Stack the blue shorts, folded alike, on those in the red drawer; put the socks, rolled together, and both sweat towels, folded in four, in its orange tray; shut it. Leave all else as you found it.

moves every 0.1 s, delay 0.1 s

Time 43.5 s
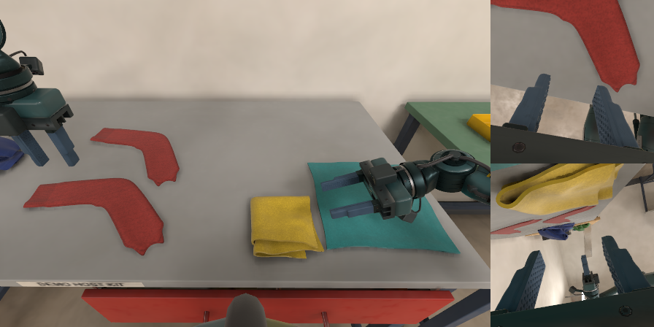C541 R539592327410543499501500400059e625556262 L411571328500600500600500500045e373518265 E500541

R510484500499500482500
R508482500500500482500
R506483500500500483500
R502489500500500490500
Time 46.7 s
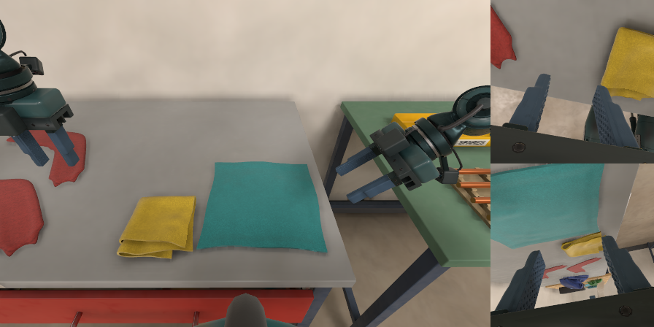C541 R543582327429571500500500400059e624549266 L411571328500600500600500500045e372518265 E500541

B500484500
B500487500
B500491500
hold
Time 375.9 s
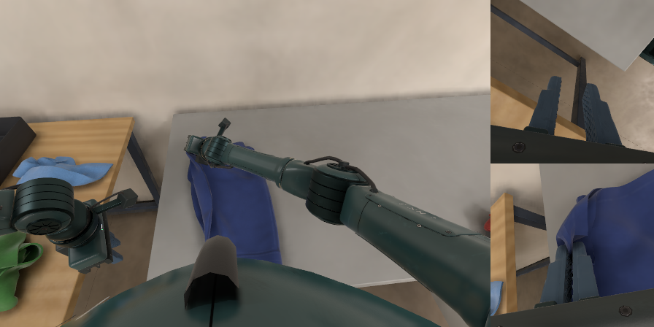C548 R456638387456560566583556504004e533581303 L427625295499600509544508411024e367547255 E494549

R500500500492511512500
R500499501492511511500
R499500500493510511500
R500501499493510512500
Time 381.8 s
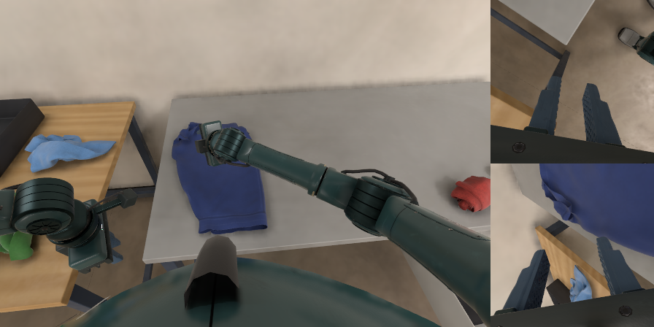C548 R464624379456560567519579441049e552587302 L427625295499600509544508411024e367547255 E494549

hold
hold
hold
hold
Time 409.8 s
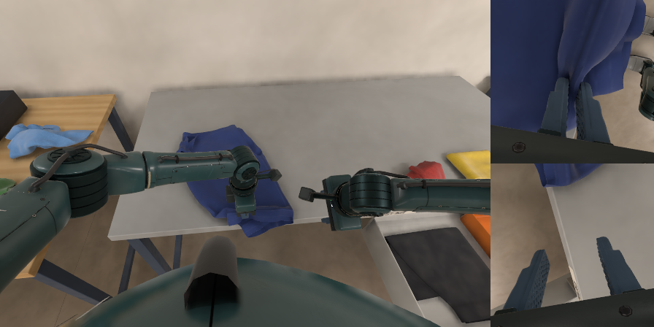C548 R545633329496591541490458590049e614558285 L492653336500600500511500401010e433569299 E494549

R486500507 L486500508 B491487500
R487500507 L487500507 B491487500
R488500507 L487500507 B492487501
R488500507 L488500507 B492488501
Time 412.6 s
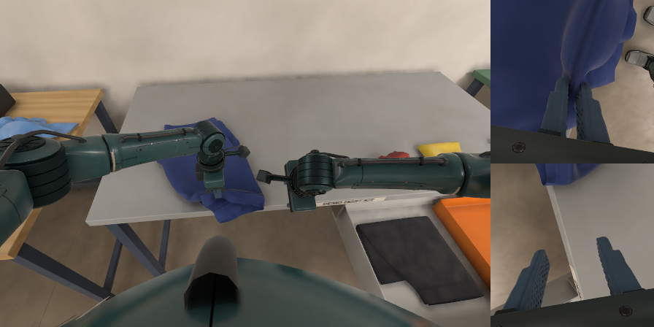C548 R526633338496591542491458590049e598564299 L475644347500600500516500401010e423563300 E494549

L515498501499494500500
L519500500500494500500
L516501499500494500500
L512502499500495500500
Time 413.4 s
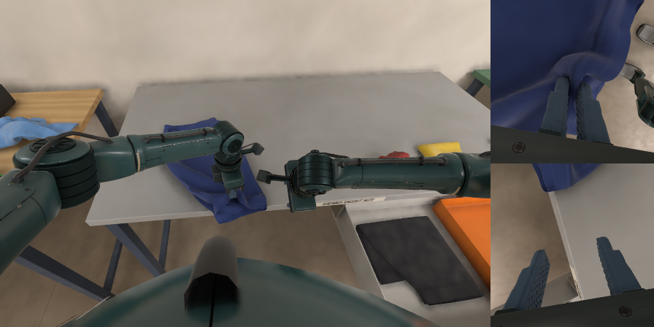C548 R526633338496591542491458590049e598564299 L484648347500600500530500404010e432567300 E494549

L501514499
hold
L500500500
hold
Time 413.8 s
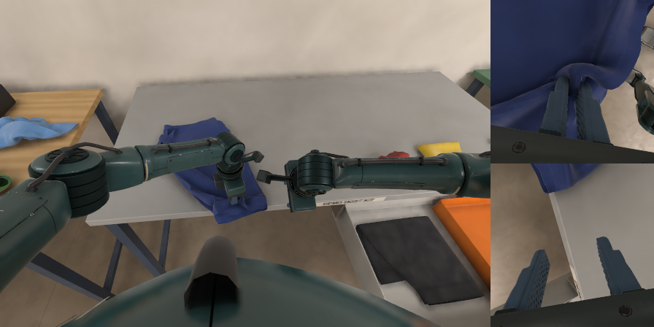C548 R526633338496591542491458590049e598564299 L484652346500600500531500405010e434569300 E494549

hold
L501500497e499497501
L503501494e498497501
L503501493
L503501493
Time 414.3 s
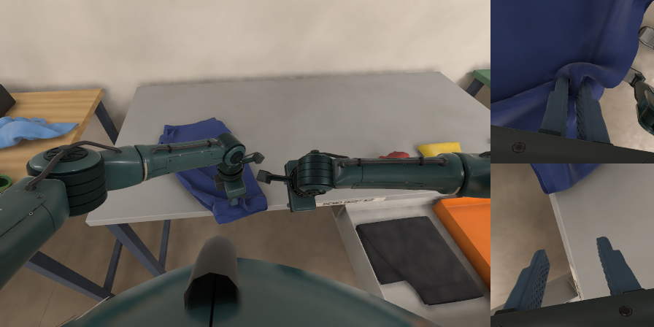C548 R526632338496591542491458590049e598564299 L485653345500600500531500405010e433568300 E494549

hold
hold
hold
L501499496500501499540
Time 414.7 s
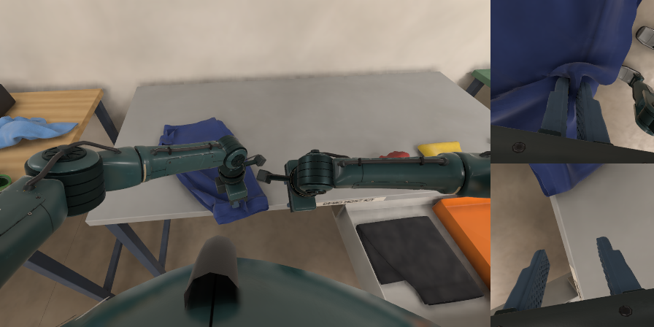C548 R526632338496591542491458590049e598564299 L486653343500600500531500405010e433568300 E494549

L502498494500501499540
L501499496500500499540
L500500499500500500533
L500500500
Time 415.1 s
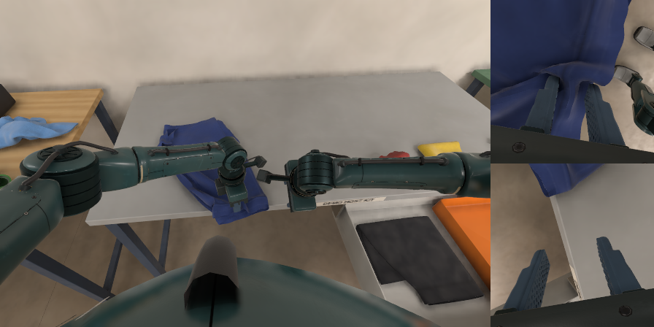C548 R526632338496591542491458590049e598564299 L486652342501600500530500405037e431568300 E494549

hold
hold
hold
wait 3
L499483499
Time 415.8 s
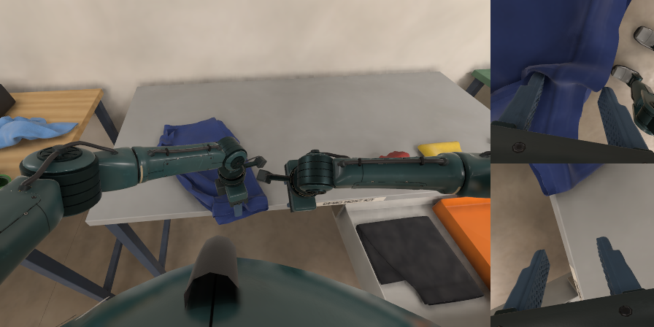C548 R526632338496591542491458590049e598564299 L486652342501600500530500405057e432568300 E494549

L499467498
L499470497502499501500
L498482494505499502500
L498490491510500504500
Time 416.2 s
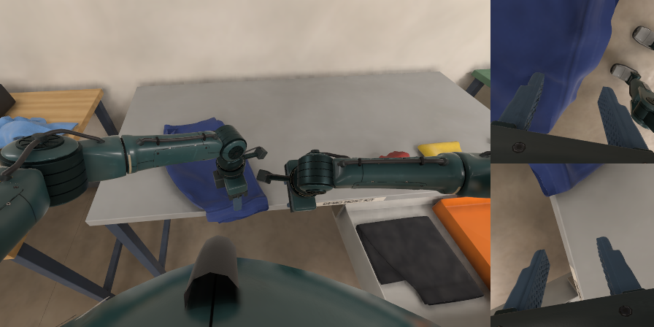C548 R526632338496591542491458590049e598564299 L486641341500600503531503405057e426562301 E494549

L498495488514501505500e491489501
L499497484516501505500e493490501
L499498479516501505500
L499498477516501505500
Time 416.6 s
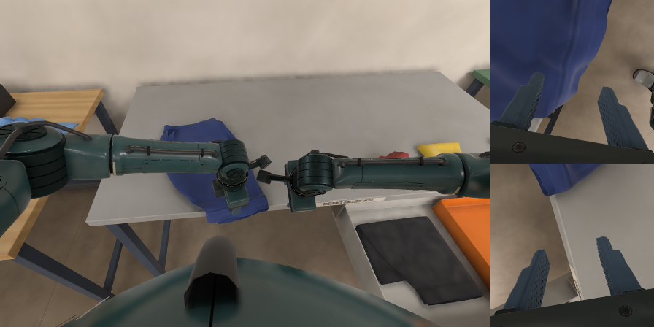C548 R526633338496591542491458590049e598564299 L485639334493597524529526408057e423559302 E494549

L500498477516501505500
L500498478516501505500
L500498481517501505500
L501499484517500505500
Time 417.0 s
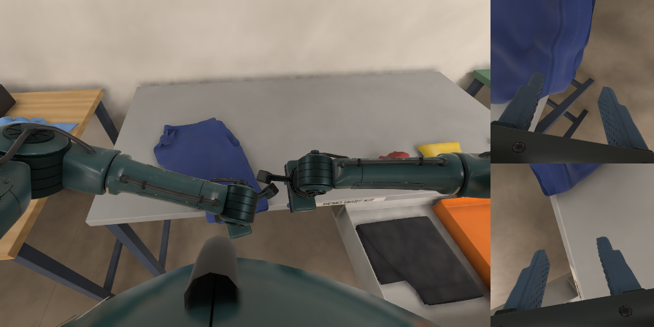C548 R526633338496591542491458590049e598564299 L485638325486587548524550417057e426561302 E494549

L501501487516499505500
L500504489516499505500
L500507489517499505500e524516496
L500511489517499505500e527518494
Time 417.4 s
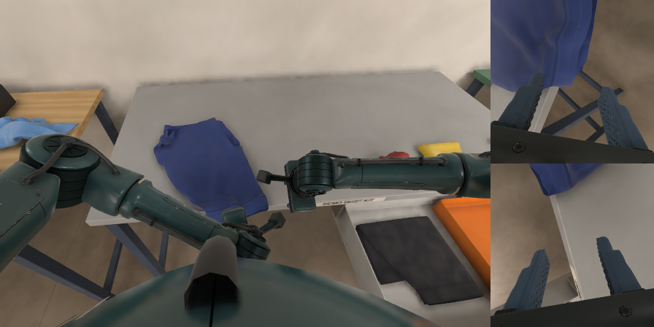C548 R526633338496591542491458590049e598564299 L486639319480570569520571433057e436567301 E494549

L501513490516499505500
L501515491516499505500
L501518492517499505500e520531481
L502520493517499504500e516536476
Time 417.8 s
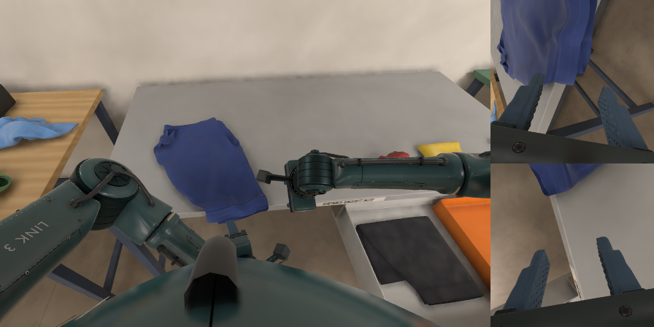C548 R526633338496591542491458590049e598564299 L486645315474548584514588454057e446579295 E494549

L502519493515499504500e513534474
L501511496509499503500
hold
hold
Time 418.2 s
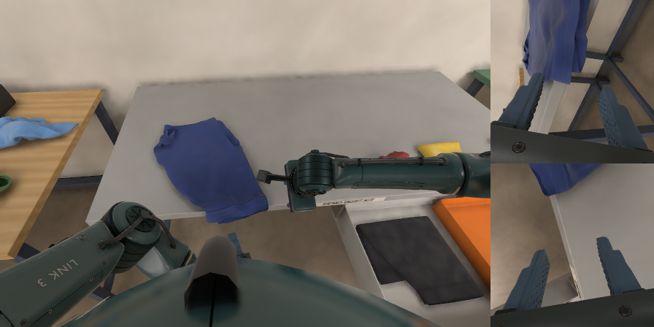C548 R526633339496591542491458590049e598564299 L487651312471531591510595471057e450588287 E494549

hold
L496506507501501500510e493505497
L492512514503501500500e488510494
L490514516503502501500e488511492
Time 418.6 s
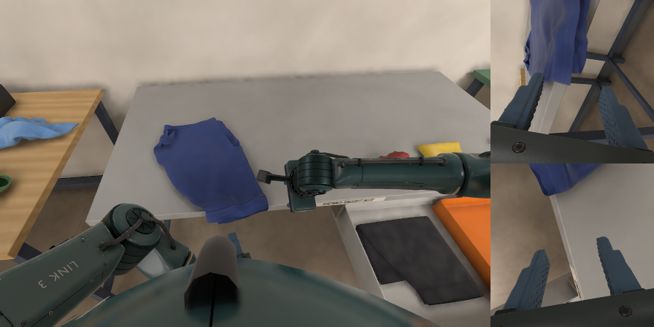C548 R526633338496591542491458590049e598564299 L485653315471530591509596472063e448590286 E494549

L492512515503502501500e489510492
L493510515503502501500e491509492
L495508514503502501500e492509492
L495506514504501501500e493509492
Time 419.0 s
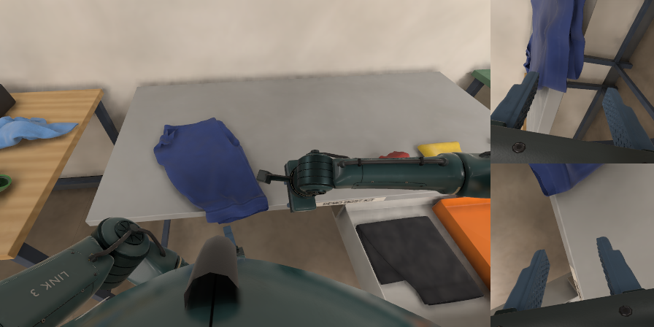C548 R526633338496591542491458590049e598564299 L482658321473524593507597477067e443594282 E494549

L495504514505501501500e495508492
L496503514505501501500e496507492
L497502514504501501500e496507492
L497502513503501501500e496505495
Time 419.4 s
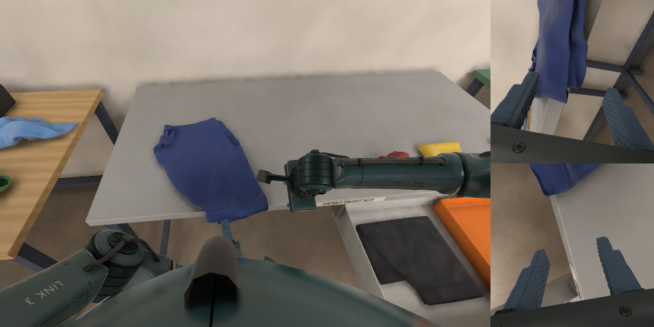C548 R526632338496591542491458590049e598564299 L480660328474517595505598483067e442598279 E494549

L496500513503501501500e497502497
L496500512502501500500e498501498
L497500512502501500500e498501498
L497500512502501501500e499502498
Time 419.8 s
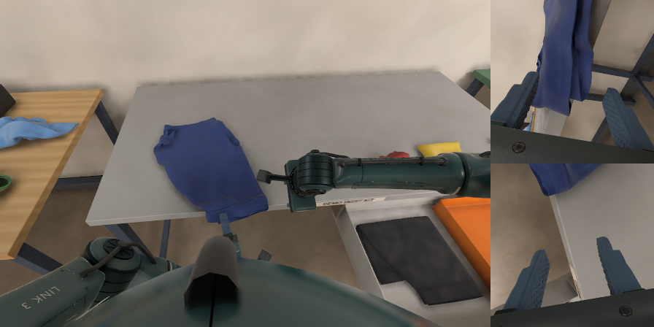C548 R526633338496591542491458590049e598564299 L478660333475513596504599487067e441599278 E494549

L498500511502501501500e499502498
L499500507
L500500502
hold
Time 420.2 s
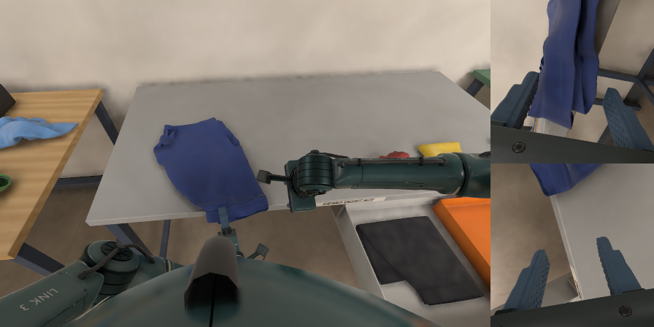C548 R526633338496591542491458590049e598564299 L478660337476511597502599490067e441599277 E494549

hold
L499498500500500500470
L499496500
L499495500
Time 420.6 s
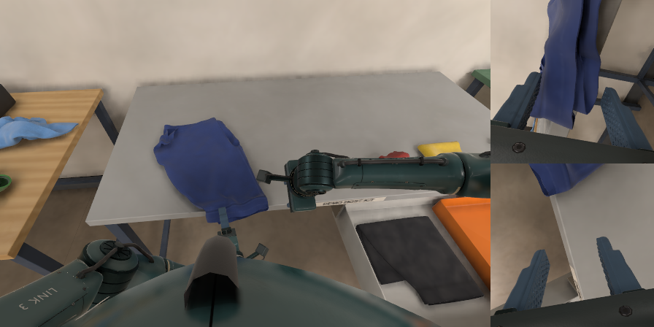C548 R526632338496591542491458590049e598564299 L477659337476511597503599490053e440599278 E494549

L500495499
L500497500501500500500
hold
L500500500500500500497
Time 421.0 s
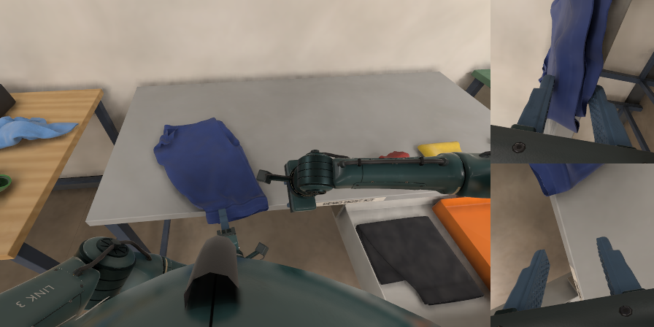C548 R526632338496591542491458590049e598564299 L477658337476510597503599490037e439598278 E494549

hold
hold
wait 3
L500499500500500500490
L500497500500500500490
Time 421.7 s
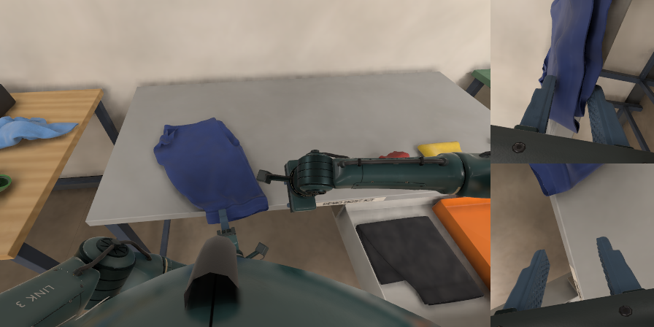C548 R526633338496591542491458590049e598564299 L477657337476510597503599490033e439598278 E494549

L500496500500500500490
L500496500500500500490
L500498500500500500490
L500499500500500500493
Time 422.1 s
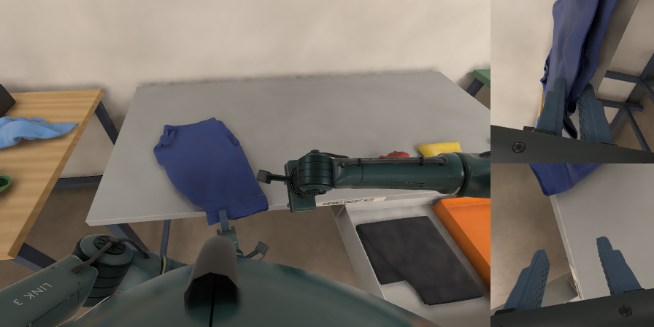C548 R526632338496591542491458590049e598564299 L477656337476510597503599490014e438598279 E494549

L500500500500500500493
hold
hold
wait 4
R496502491505500500516 L497500500500501500500
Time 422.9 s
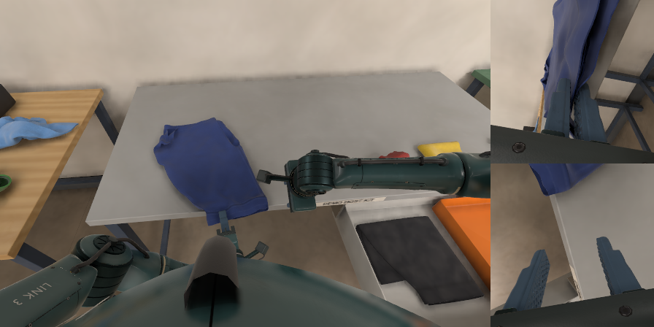C548 R526632338496591542491458590049e598564299 L477656337476510597503599490007e438598279 E494549

R491504483509500501500 L493500499499502500500
R489505480510500501500 L491500499499503500500e484500498
R489505481511500501500 L491500499500503500500e484501497
R489506482511500501500 L491500499500502500500e486500499
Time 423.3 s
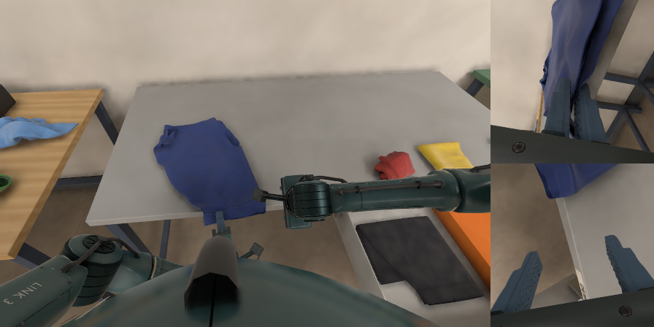C548 R522635330495583555492445583065e597570297 L474656336480511597502599489007e432598279 E494549

R489507484511500501500 L492499500500503500500e488497501
R488508485511499501500 L491499500499503500500
R488508487510499502500 L490500499499502500500
R488508489510500501500 L491501499500502500500
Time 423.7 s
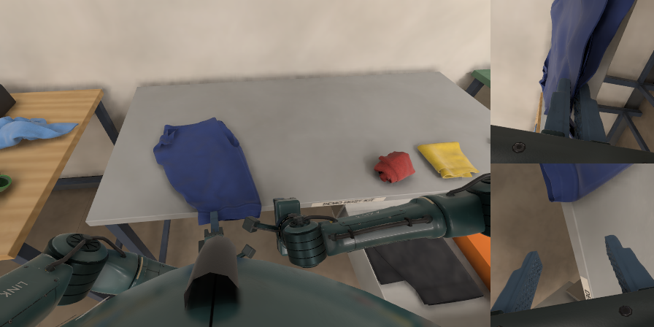C548 R516638324493573568492432573065e592579295 L470656336484512598502599488007e427596279 E494549

R487508491511500501500 L491500499500503500500
R487509492511500501500 L491500499499503500500
R487511493511500501500 L490500499499503500500e485498498
R487512493510500501500 L491500499500503500500e485500496
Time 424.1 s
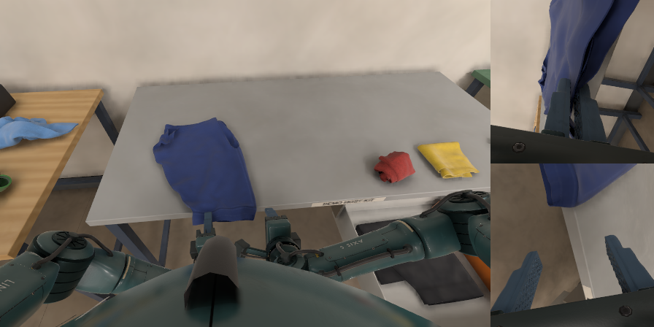C548 R511642320492561579493421560065e585587292 L466656335488513598502599487007e421595279 E494549

R486512494510500501500 L490500499500503500500e486499496
R486513494511500501500 L490500499500503500500
R486514494511500501500 L490500499500503500500
R486515495510500501500 L490500498500503500500
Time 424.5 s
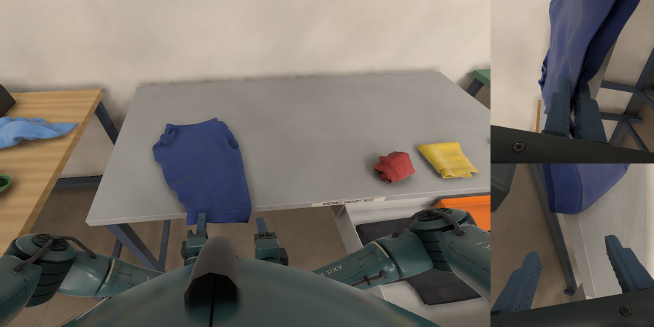C548 R505648317491547588495412546065e576595289 L462656335493513599501599487007e415594278 E494549

R486516496510500501500 L490500498499503500500
R486517497510500501500 L489501499499503500500
R486516498509500501500e476512492 L490500499500503500500e487497496
R491510499506500501500 L494500499e491499496
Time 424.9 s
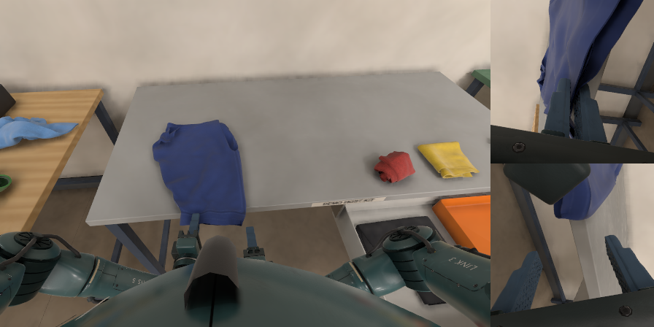C548 R498655316491533594496405532065e566601285 L457656334498514599501599486007e410592277 E494549

Le497500498
L500500500
hold
hold
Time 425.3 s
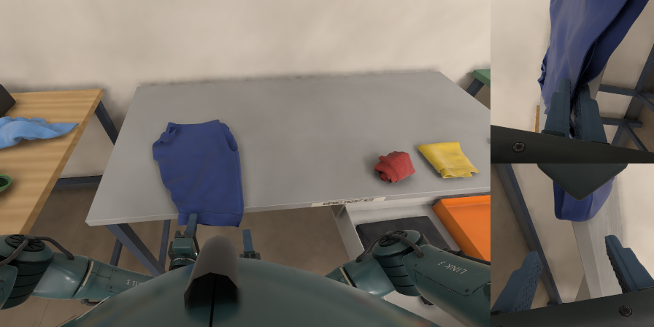C548 R498656316490531595497405531065e565602284 L457656334498514599501599486007e409592276 E494549

hold
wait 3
R496504505503499500500
R492508512506499501500
R490508514506500501500
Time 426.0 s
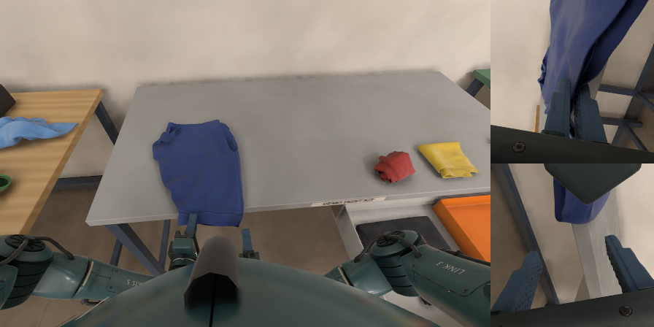C548 R496658319490526596497404526065e562603284 L457656334498514599501599486007e409592276 E494549

R491507513506500500500
R492505513506500500500
R493503513505500501500
R493502513504500501500
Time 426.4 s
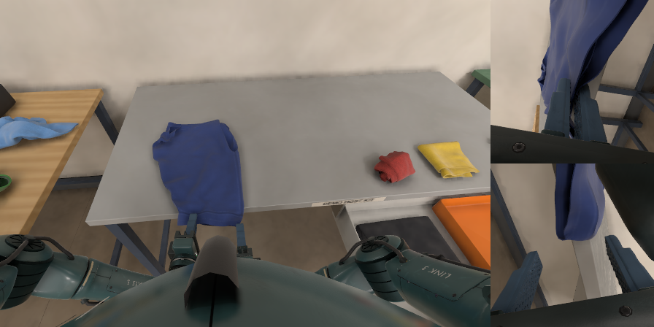C548 R492660325490517598498401517065e556604282 L457656334498514599501599486007e409592276 E494549

R494502513503500500500
R495501513502500500500
R496500513
R498500513501500500500
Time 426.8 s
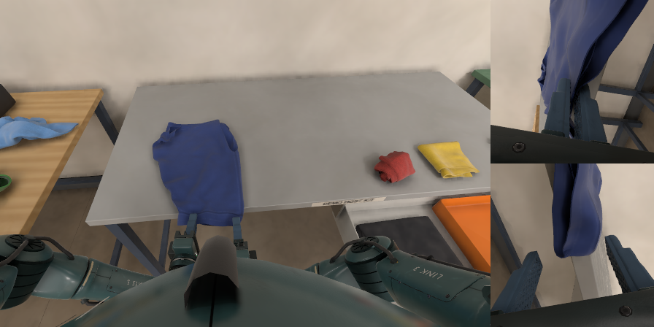C548 R490661330490514598498401514065e552604283 L457656334498514599501599486007e409592276 E494549

R498500512
R498500511501500500500
R498500510
R499500507501500500500
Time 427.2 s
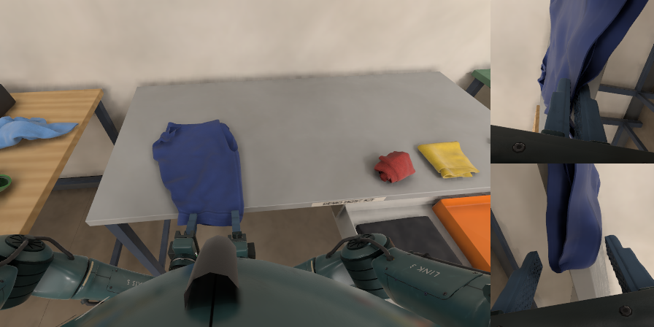C548 R489661336490512599498401512065e550603283 L457656334498514599501599486007e409592276 E494549

hold
hold
hold
hold
R501498500500501500470e499497503
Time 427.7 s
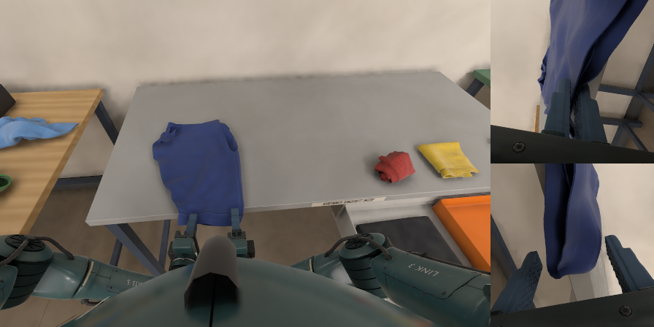C548 R489660336490512599498401512065e550603283 L457656334498514599501599486007e409592276 E494549

R501495500499503500500
R500493500500503500500
R501493500500503500500
hold
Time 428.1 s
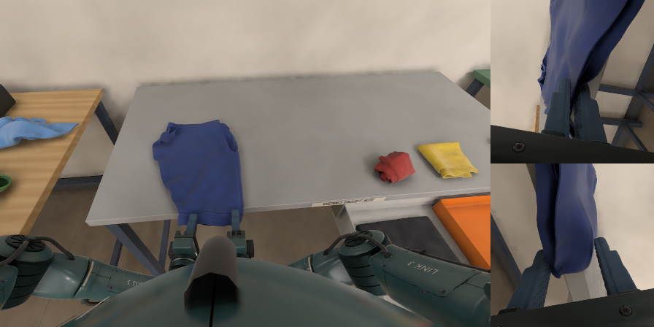C548 R489658336494512599499401512036e550603284 L457656334498514599501599486007e409592276 E494549

hold
R500500500
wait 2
R500498499500501501490
R500496499500502501490
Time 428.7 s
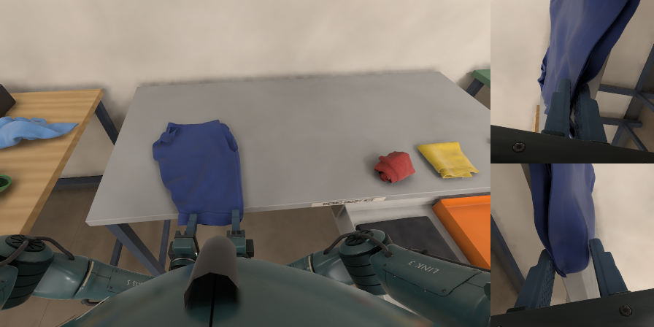C548 R490657336495512599500401512030e550603284 L457656334498514599501599486007e409592276 E494549

R500496499500502500490
R500496499500501500490
R500497499500501500490
R501499500501500500492
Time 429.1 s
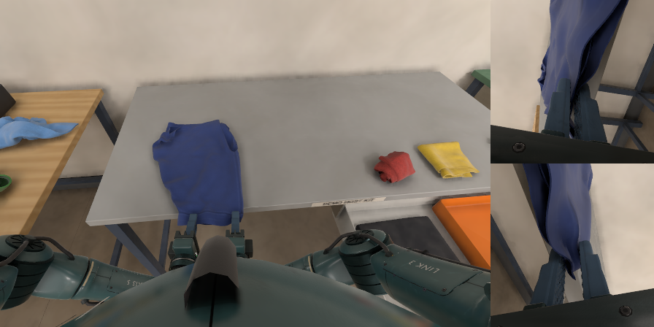C548 R490656336497513599500401513011e550603285 L457656334498514599501599486007e409592276 E494549

R500500500501500500494
R500501500500500500500
hold
hold
hold
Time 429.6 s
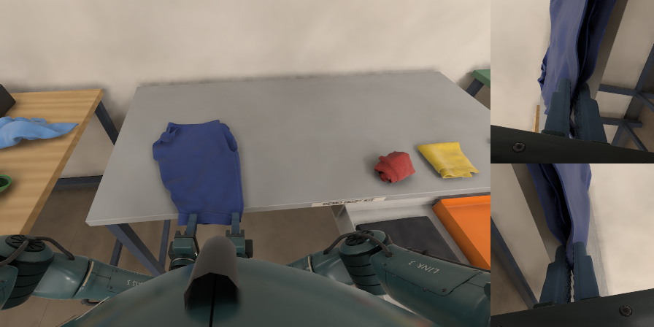C548 R490656336497512599500401512005e550603284 L457656334498514599501599486007e409592276 E494549

R500500500500500500490
hold
hold
hold
R501489508497498499500 L501490507497499500500
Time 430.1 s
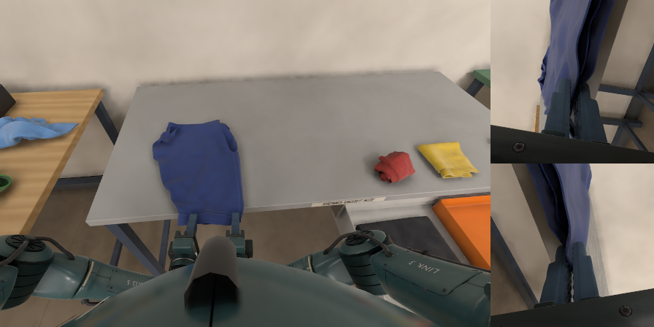C548 R490656335497512599500401512004e550603284 L457656334498514599501599486007e409592276 E494549

R501478515494497499500 L501479514495497500500
R501474517493496499500 L501474517494495500500
R500474516494496499500e519481521 L500475515494495500500
R500474516494497499500e515481520 L499474514494497500500
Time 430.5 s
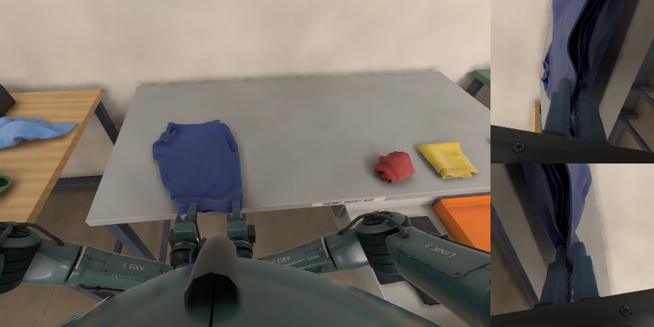C548 R490644343491523597498403523004e559595293 L457644341491524597502597476007e405585280 E494549

R499474515492498499500e513482517 L498474513493499500500
R499473513492499499500e511483514 L499474512492500500500
R499473513492500499500e509483513 L499473512492500500500
R499473513492500499500e507483512 L499473511492500499500
